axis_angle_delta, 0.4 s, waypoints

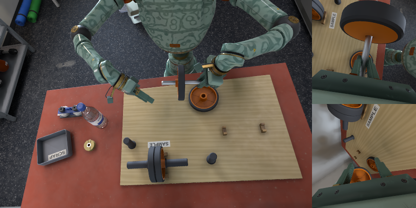R 557 -47 203, 20 73 -65, -35 -57 -75, 62. L 463 163 212, 1 -45 -89, -99 -14 6, 17. Base. Camera 876 172 937, -37 -22 -90, -17 97 -17

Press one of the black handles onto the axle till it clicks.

right position: 4.6 -3.6 -2.4; rotation: -0.88 -0.47 0.11 24.2
left position: -0.5 -0.9 -0.4; rotation: 0.00 0.06 1.00 0.5; gripper: 0.0
base: 0.0 0.0 0.0
